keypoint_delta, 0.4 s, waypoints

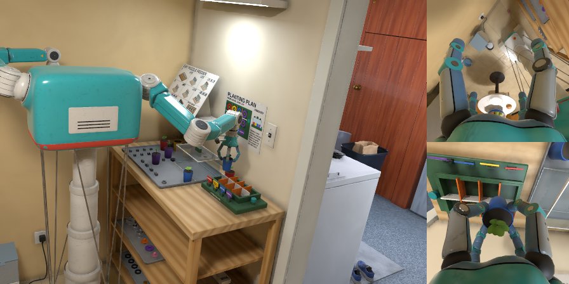R 156 691 1790, 0 100 -1, 11 1 99, 47, tips 0 -30 123, 30 0 123, 0 30 123, -31 0 123. L -745 506 1879, 0 100 0, 85 0 53, 126, tips 0 73 123, 73 0 123, 0 -73 123, -73 0 123. Base. Camera 872, 4 32 95, 99 -12 0

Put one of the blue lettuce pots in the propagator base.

R587530461498501515504501485t500509497i488500496m499487496r514500495 L500500500500501500500501500 B500500500
